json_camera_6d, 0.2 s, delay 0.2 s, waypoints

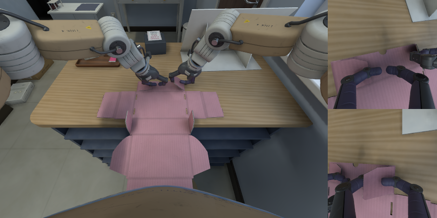R 72 -123 623, -29 29 91, 96 16 25, 7, tips 0 -18 131, 0 5 121. L -29 -112 615, 33 24 91, 94 0 -34, 8, tips 0 16 129, 0 -9 127. Base. Head 0 54. Camera 1311, 0 -58 -82
{"right": {"position": [0.072, -0.123, 0.623], "rotation": [0.074, -0.942, 0.327, 0.955, 0.161, 0.247], "gripper": 0.007, "thumb": [0.000, -0.018, 0.131], "index": [0.000, 0.005, 0.121]}, "left": {"position": [-0.029, -0.112, 0.615], "rotation": [0.084, -0.971, 0.222, 0.940, 0.004, -0.342], "gripper": 0.008, "thumb": [0.000, 0.016, 0.129], "index": [0.000, -0.009, 0.127]}, "base": [0.000, 0.000, 0.000], "head": [-0.001, 0.951]}

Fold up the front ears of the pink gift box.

{"right": {"position": [0.093, -0.150, 0.582], "rotation": [0.075, -0.942, 0.329, 0.955, 0.162, 0.248], "gripper": 0.023, "thumb": [0.000, -0.012, 0.127], "index": [0.000, 0.026, 0.137]}, "left": {"position": [-0.048, -0.143, 0.576], "rotation": [0.078, -0.971, 0.226, 0.939, -0.004, -0.343], "gripper": 0.020, "thumb": [0.000, 0.016, 0.129], "index": [0.000, -0.021, 0.134]}, "base": [0.000, -0.001, 0.000], "head": [-0.001, 0.951]}
